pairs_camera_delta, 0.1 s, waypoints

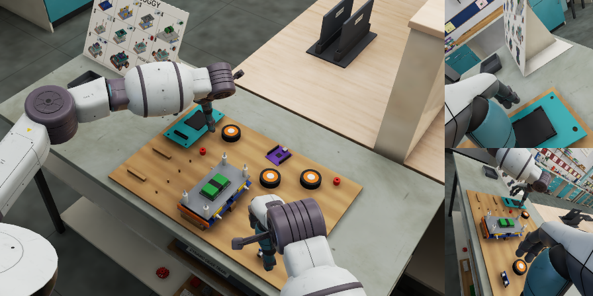R 89 201 1071, 1 69 72, -12 -72 68, 85, tips 21 6 153, 34 110 155, 9 111 155. L -90 -95 1586, -1 68 73, 79 45 -41, 118, tips 21 12 152, 33 -127 155, 9 -127 154. Base. Camera 1905, 0 -69 -72

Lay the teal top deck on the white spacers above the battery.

R: position x=+0 y=+0 z=+2 rotation rx=-0.2 ry=+0.2 rz=+0.5 grip=-1 thumb thumb_x=+0 thumb_y=+0 thumb_z=+0 index index_x=+0 index_y=+1 index_z=+0 middle middle_x=+0 middle_y=+0 middle_z=+0 | L: position x=+0 y=+15 z=+16 rotation rx=+0.0 ry=+0.4 rz=+0.3 grip=+1 thumb thumb_x=+0 thumb_y=+0 thumb_z=+0 index index_x=+0 index_y=+0 index_z=+0 middle middle_x=+0 middle_y=+0 middle_z=+0 | base forward=+0 left=+0 turn_left=+0.0
